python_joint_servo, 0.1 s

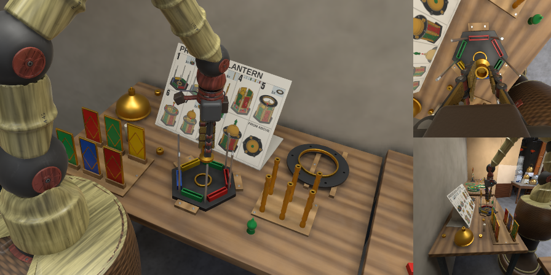R joints 11 6 34 106 0 34 40, 489 -85 162, -1 0 -100, -76 -65 1, 26. Torso joints 244. Base. Camera -234 -559 929, 64 42 -65, 58 -81 4
arm.servo_j([0.184, 0.112, 0.589, 1.850, -0.005, 0.595, 0.689])
arm.gripper.move(0.026)
torso.move(0.244)
base.move(0.000, 0.000, 0.000)

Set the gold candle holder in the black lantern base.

arm.servo_j([0.169, 0.187, 0.647, 1.828, 0.002, 0.479, 0.706])
arm.gripper.move(0.020)
